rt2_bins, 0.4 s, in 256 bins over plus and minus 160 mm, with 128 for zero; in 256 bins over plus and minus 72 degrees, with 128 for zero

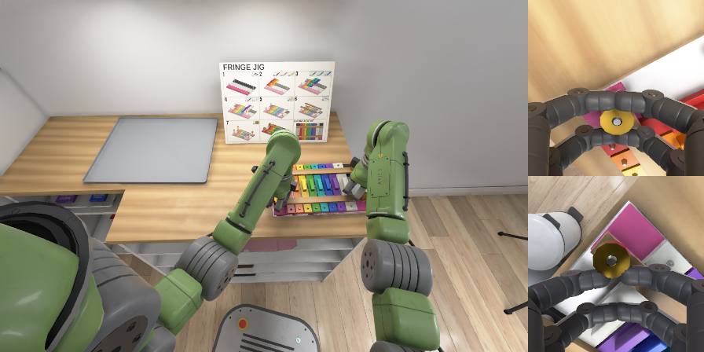R 571 -183 34, 0 0 -100, -87 49 0, 6, tips 17 -11 130, 18 11 129, -18 6 130, -18 -4 130. L 474 59 33, 0 0 -100, 97 -24 0, 0, tips 19 4 127, 18 -6 128, -18 -5 131, -18 4 131. Base. Camera 105 18 676, 58 14 -81, 24 -97 0

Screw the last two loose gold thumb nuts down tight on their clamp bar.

0 128 128 128 128 128 128 182 128 103 138 128 158 142 128 167 145 128 91 145 128 128 128 128 128 128 177 128 155 138 128 96 141 128 90 144 128 166 145 128 128 128
